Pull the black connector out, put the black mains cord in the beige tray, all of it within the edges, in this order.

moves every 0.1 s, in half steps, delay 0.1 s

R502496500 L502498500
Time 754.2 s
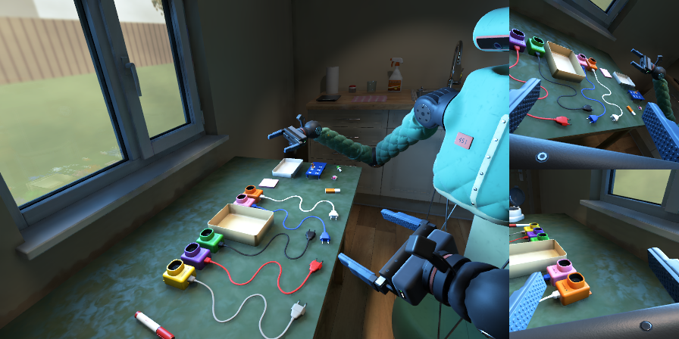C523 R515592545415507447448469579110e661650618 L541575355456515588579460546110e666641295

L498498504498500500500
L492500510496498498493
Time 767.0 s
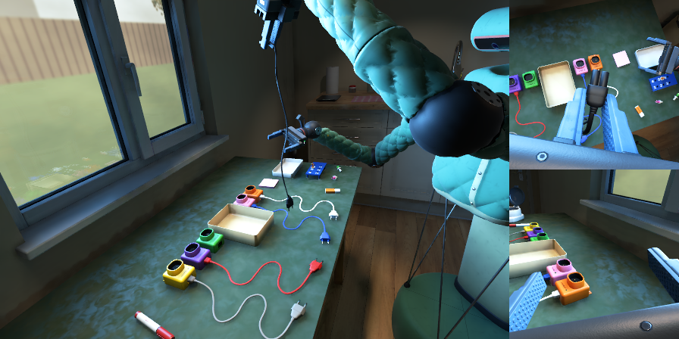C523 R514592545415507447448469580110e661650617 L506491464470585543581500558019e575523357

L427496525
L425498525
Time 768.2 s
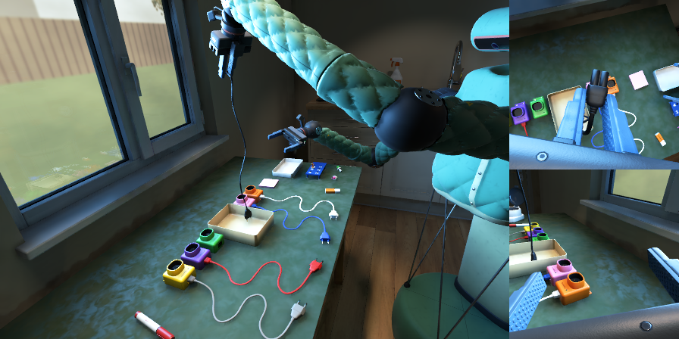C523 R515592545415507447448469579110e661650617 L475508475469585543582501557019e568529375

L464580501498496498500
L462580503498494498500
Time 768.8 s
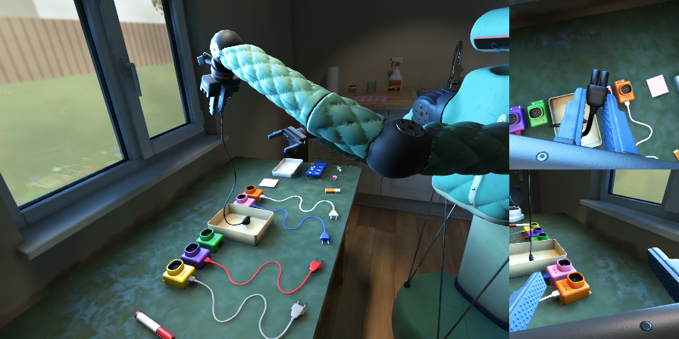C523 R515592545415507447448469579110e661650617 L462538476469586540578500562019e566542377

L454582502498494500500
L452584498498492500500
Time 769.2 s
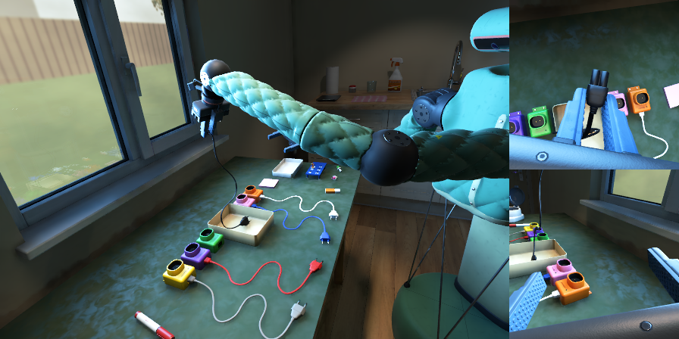C523 R515592545415507447448469580110e661650617 L453554477468587537576500565019e564549383

L456582494498494500500
L462582487498494500500
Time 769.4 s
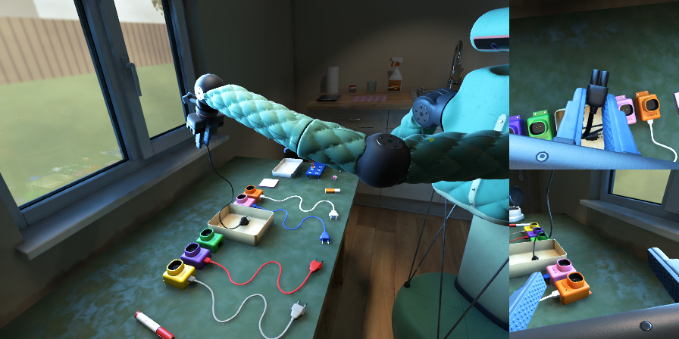C523 R515592545415507447448469580110e661650617 L445566477469588535574499567019e563552387

L477584473498492498500
L495584460498492498500
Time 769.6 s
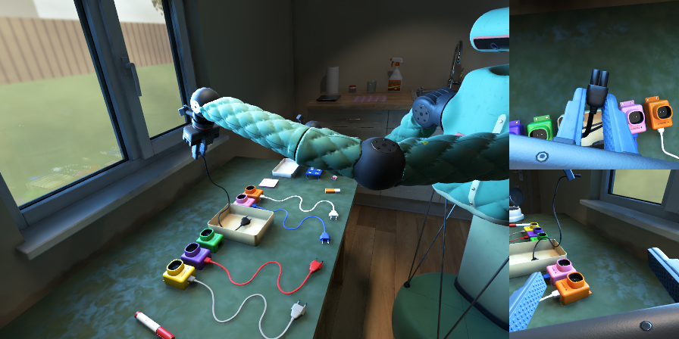C523 R515592545415507447448469580110e661650617 L441575476468588534572500569019e563556390

L512584446498494498500e503564468
L524584433498494498500
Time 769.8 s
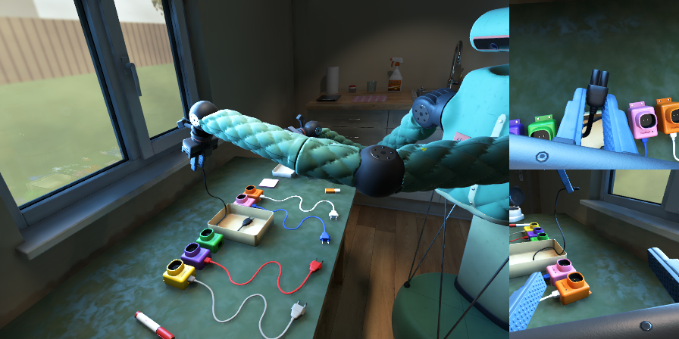C523 R515592545415507447448469579110e661650617 L440585472468589532570500571019e563560387

R502496498 L532582431498494498500
L540582431498492498500
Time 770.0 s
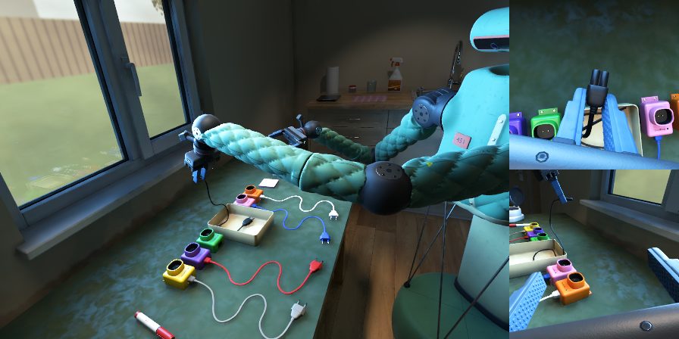C523 R515592545415507447448469579110e661650617 L442594465468589531569500573019e564568380

L554580438498492496500
L566576446498494496500
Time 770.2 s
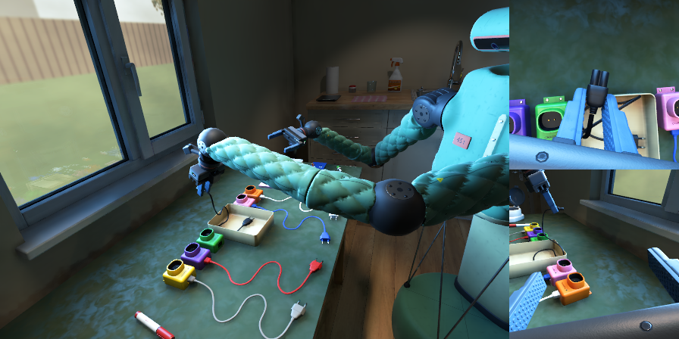C523 R515592545415507447448469579110e661650617 L445603458467590529567500575019e566574370

L587574459498494498500
R504496500 L601572474500492498500
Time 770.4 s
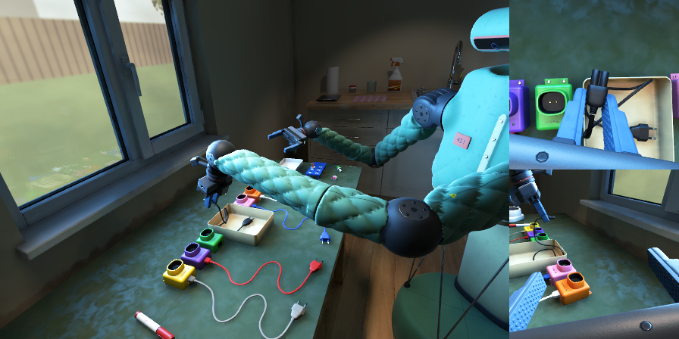C523 R515592545415507447448469579110e661650617 L452611452467590528565500576019e570580360

L604564500500492496500
R502496500 L593560519498494496500
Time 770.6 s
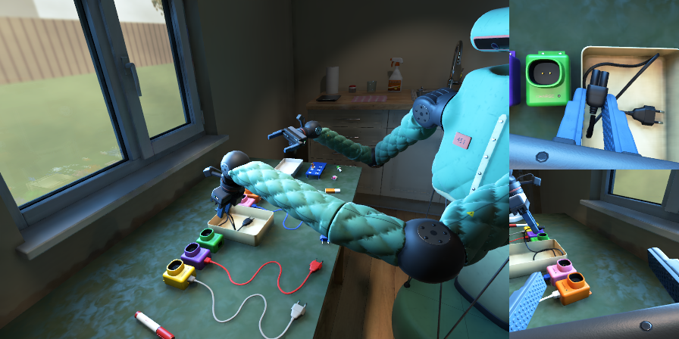C523 R515592545415507447448469579110e662650618 L462620449466590526562500578019e574586350

L563556518
L534554505500498498500
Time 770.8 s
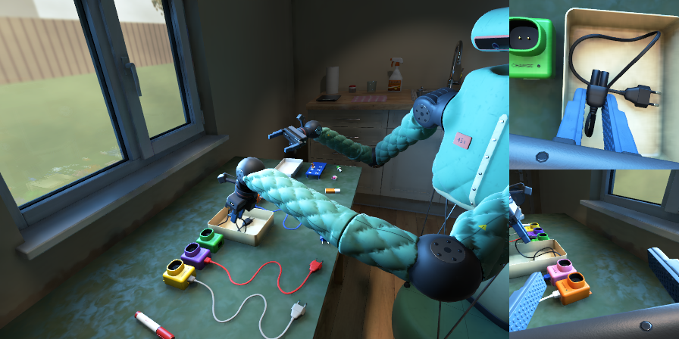C523 R515592545415507447448469579110e662650618 L472626451467591525560500580019e577590346

L512544496
L504536496500498500500
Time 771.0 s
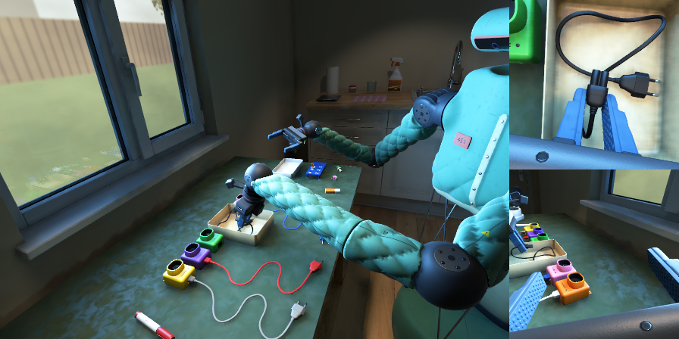C523 R515592545415507447448469579110e661650618 L476632452467591524560500580019e578593345

R504496498 L500522500500498500500
L500512500
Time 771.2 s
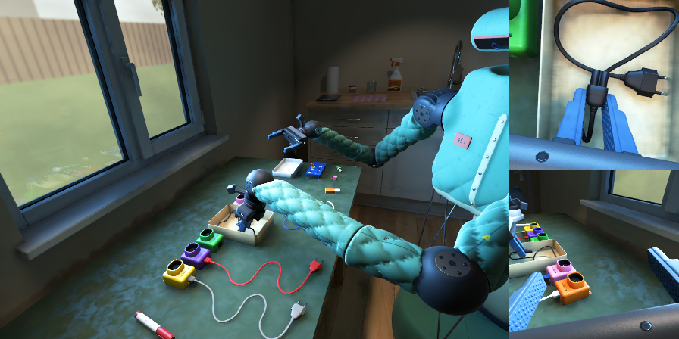C523 R515592545415507447448469579110e661650618 L476637451467591524559500581019e579596345

hold
hold
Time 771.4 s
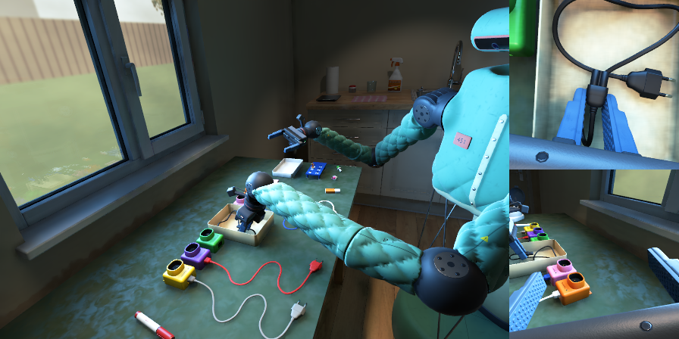C523 R515592545415507447448469579110e661650617 L476638452467591524559500581019e579596345

R502496498
hold
hold
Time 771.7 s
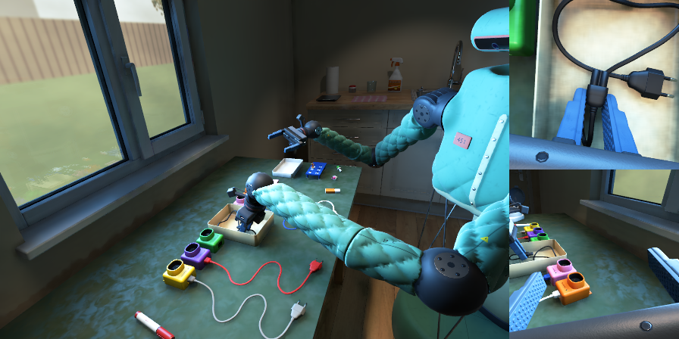C523 R515592545415507447448469580110e661650617 L476638452467591524559500581019e579597345

hold
hold
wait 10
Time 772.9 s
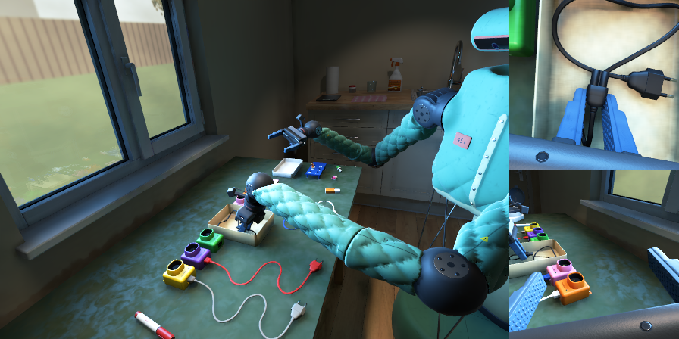C523 R515592545415507447448469580110e661650617 L476638452467591524559500581019e579597345

hold
L502492498500496500500
L502488496500490500500
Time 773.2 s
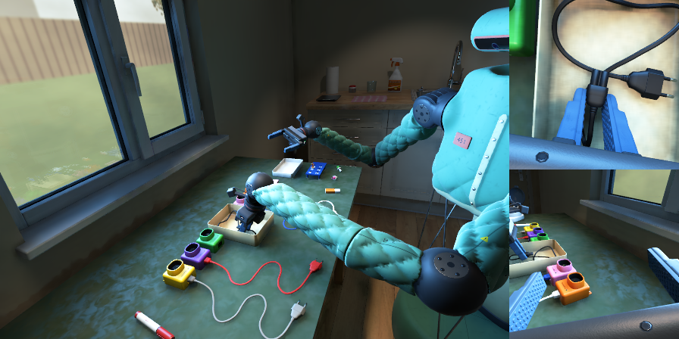C523 R515592545415507447448469580110e661650617 L476638452467591524559500581019e579597345

L502478494500480500500
L504472492500472500500
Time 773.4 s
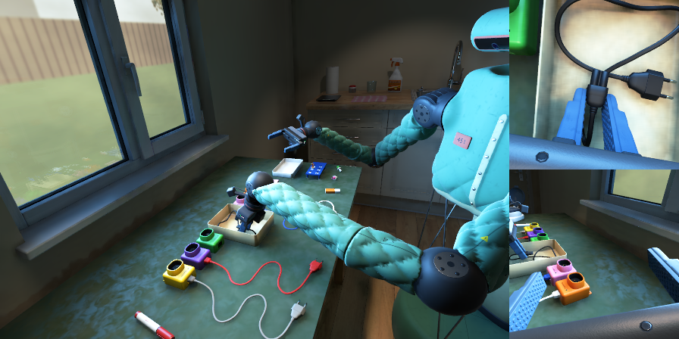C523 R515592545415507447448469580110e661650617 L476638451467591523556500583019e579596345

L506466494500466500500
L508468496500464500500
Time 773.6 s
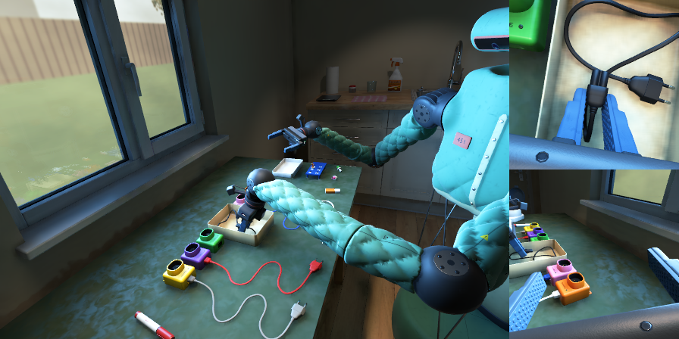C523 R515592545415507447448469580110e661650617 L476636451465591521550500586019e579595345

L510472496500464500500
L512478494500464500500
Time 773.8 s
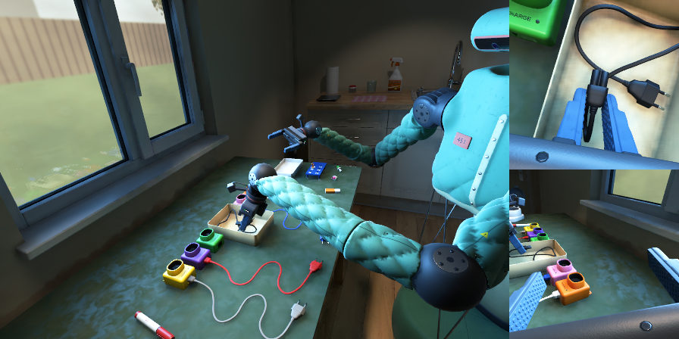C523 R515592545415507447448469580110e661650617 L476632450462591515536500593019e578594345

L512484494500466500500
L510492494500470500500
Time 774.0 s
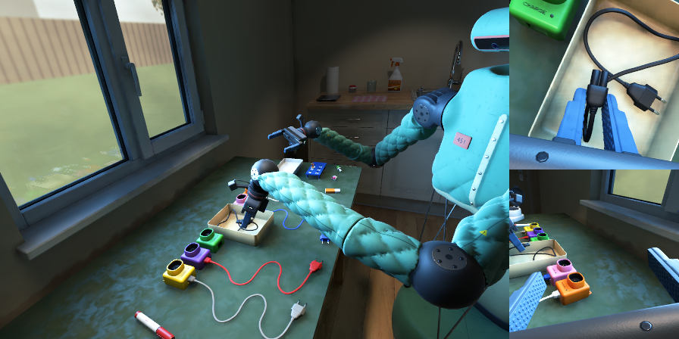C523 R515592545415507447448469580110e661650617 L477630450461591510523499597019e578593346

L506508496500478500500
L504524498498486500500
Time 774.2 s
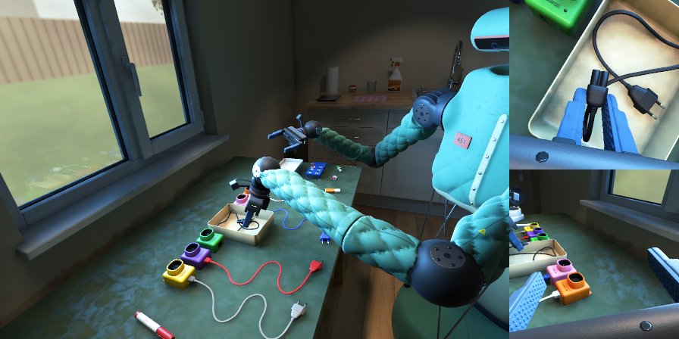C523 R515592545415507447448469580110e661650617 L478629449460592505512499599019e577593347

L502534500
L500536500
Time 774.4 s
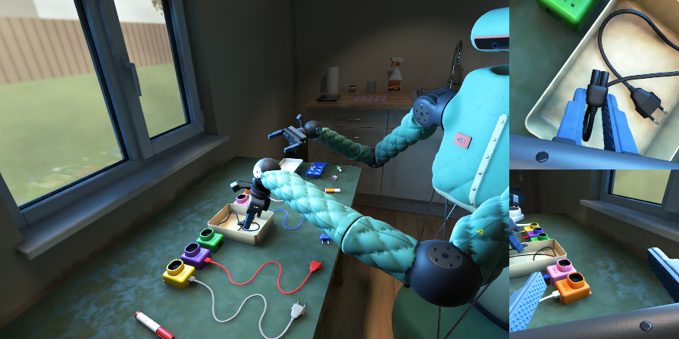C523 R515592545415507447448469580110e661650617 L478632449460592503506500600019e577594347

L500530500
L500518500
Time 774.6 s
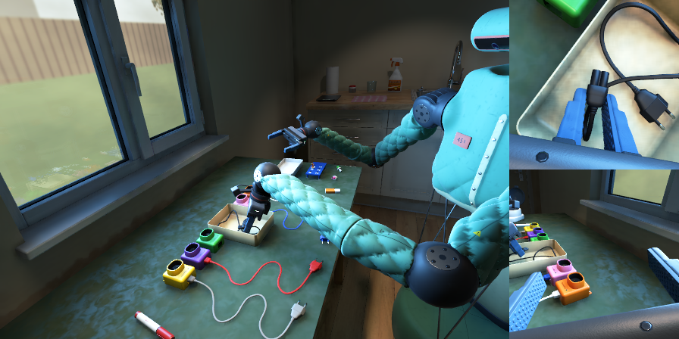C523 R515592545415507447448469580110e661650617 L478636449460592502506500600019e577596348

hold
hold
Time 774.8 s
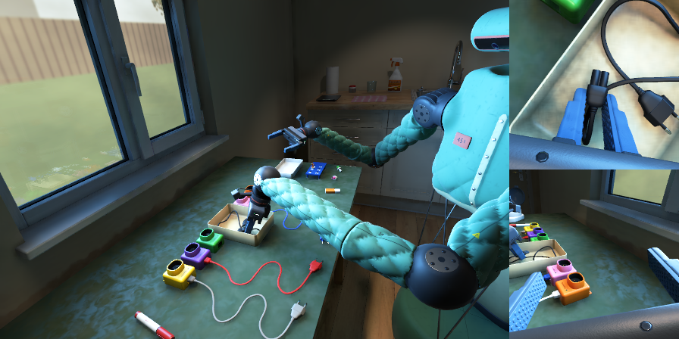C523 R515592545415507447448469579110e661650617 L478639449460592502506500600019e578597349

hold
hold
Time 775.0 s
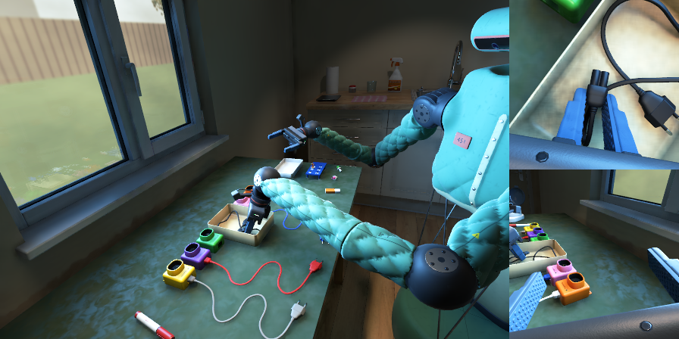C523 R515592545415507447448469580110e661650617 L478639449460592502506500600019e578597349

hold
L504488498502498502500
L506478496502494502500
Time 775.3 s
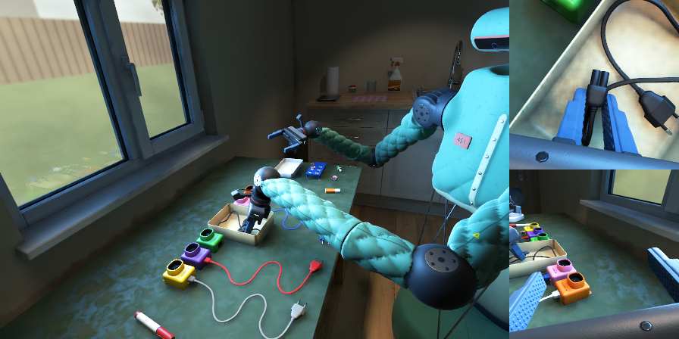C523 R515592545415507447448469580110e661650617 L478639449460592502506500600019e578597349

L510458494500490502500
L510442490500486500500
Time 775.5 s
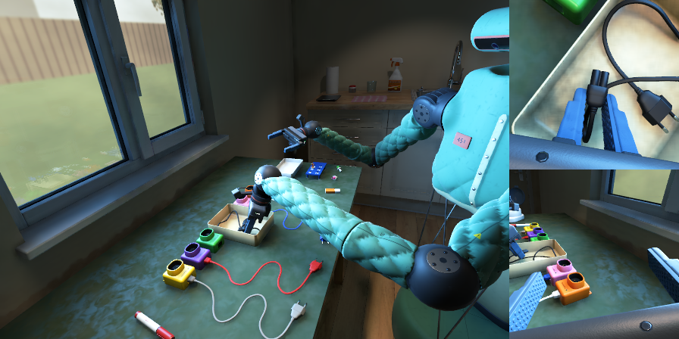C523 R515592545415507447448469579110e661650617 L479636449459591502503499600019e578597348

L505434476500482500500
L501436466500480502500
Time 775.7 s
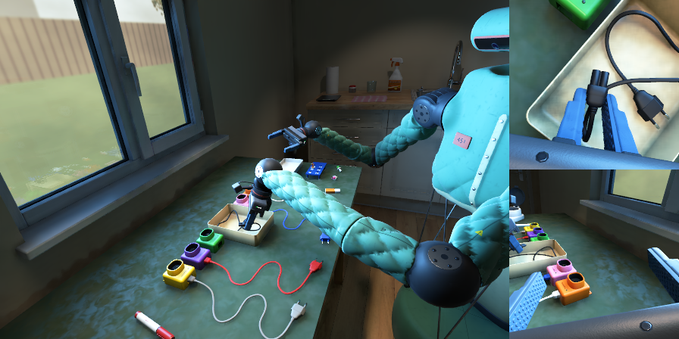C523 R515592545415507447448469579110e661650617 L479631448459591500499500600019e577594347

L497448470500482502500
L497464482500486500500
